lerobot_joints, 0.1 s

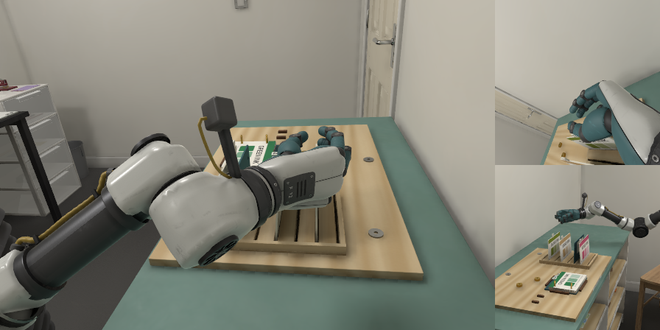R joints 41 32 84 72 -40 57, 710 -328 222, 52 86 0, 85 -52 -6, 13, tips 15 33 125, 24 60 125, 6 60 125, -10 40 66, -22 39 59. Torso joints 255. Base. Camera 478 -728 404, 29 86 -43, 93 -35 -9
{"j1.pos": 41.3, "j2.pos": 31.9, "j3.pos": 83.6, "j4.pos": 72.3, "j5.pos": -40.1, "j6.pos": 56.6, "grip.pos": 13, "thumb_x.pos": 14.7, "thumb_y.pos": 32.9, "thumb_z.pos": 124.7, "index_x.pos": 23.9, "index_y.pos": 60.3, "index_z.pos": 125.1, "middle_x.pos": 6.2, "middle_y.pos": 60.4, "middle_z.pos": 125.2, "ring_x.pos": -10.0, "ring_y.pos": 39.9, "ring_z.pos": 65.8, "little_x.pos": -21.5, "little_y.pos": 38.9, "little_z.pos": 59.4, "t1.pos": 255.4, "forward.pos": 0.0, "left.pos": 0.0, "turn_left.pos": 0.0}

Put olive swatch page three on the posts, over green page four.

{"j1.pos": 39.9, "j2.pos": 32.9, "j3.pos": 77.6, "j4.pos": 83.8, "j5.pos": -37.4, "j6.pos": 42.9, "grip.pos": 13, "thumb_x.pos": 14.9, "thumb_y.pos": 32.8, "thumb_z.pos": 124.7, "index_x.pos": 23.8, "index_y.pos": 59.9, "index_z.pos": 125.1, "middle_x.pos": 6.7, "middle_y.pos": 59.9, "middle_z.pos": 125.2, "ring_x.pos": -10.0, "ring_y.pos": 39.9, "ring_z.pos": 65.8, "little_x.pos": -21.5, "little_y.pos": 39.0, "little_z.pos": 59.6, "t1.pos": 255.3, "forward.pos": 0.0, "left.pos": -0.1, "turn_left.pos": 0.0}
